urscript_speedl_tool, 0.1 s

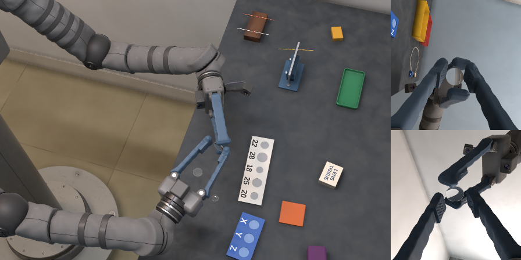R -15 1169 632, 59 -13 80, -80 0 59, 35. L 1 1178 650, 15 -2 -99, 3 -100 3, 27. Camera 2169, -5 86 50, 100 5 0

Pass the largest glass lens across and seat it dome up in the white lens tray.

speedl(in_tool([-0.007, 0.003, -0.010, 0.00, 0.00, 0.00]), a=5) # right
rq_move(169) # right
speedl(in_tool([0.017, -0.009, -0.025, 0.00, 0.00, 0.00]), a=5) # left
rq_move(205) # left
